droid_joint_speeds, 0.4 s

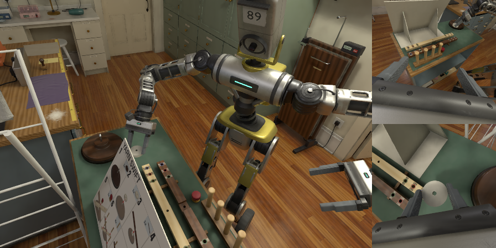R joints 32 62 -38 122 -127 68 27, 468 -244 116, 54 21 -81, 35 -93 0, 55. L joints 60 110 -64 109 -22 63 -85, 352 365 285, 41 -77 -49, -90 -43 -7, 110. Torso joints 407. Base. Camera 873 288 783, -63 -45 -63, -62 79 5

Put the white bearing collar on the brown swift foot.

[-0.28, 0.56, 0.28, -0.15, 0.20, -0.32, 0.22, 0.59, 0.00, 0.00, 0.00, 0.00, 0.00, 0.00, 0.00, 0.00, 0.000, 0.000, 0.000, 0.000]
